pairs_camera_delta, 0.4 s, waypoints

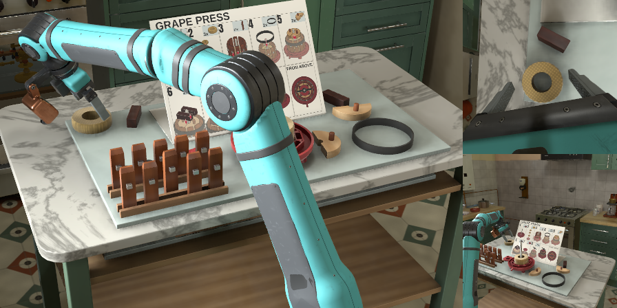R -333 -118 1828, 33 60 73, 63 44 -65, 110. Camera 914, 1 -86 -52

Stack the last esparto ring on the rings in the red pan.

position x=-1 y=+22 z=+13
